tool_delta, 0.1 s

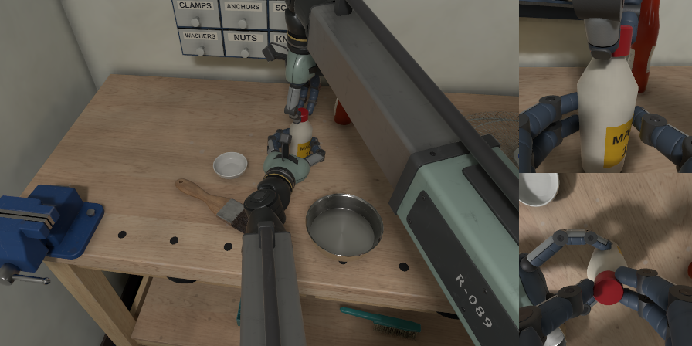R 63 504 637, 0 100 0, 47 0 88, 18, tips 0 -17 144, 12 17 146, -12 19 146. L 64 578 634, 32 19 93, 95 0 -32, 42, tips 0 30 145, 12 -29 146, -12 -29 146. Camera 643, -3 73 68, 100 4 0

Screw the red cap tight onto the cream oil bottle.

R500500500500500520485t500521490i500485494m500482494 L500500500500500500486t500474491i500521494m500523493
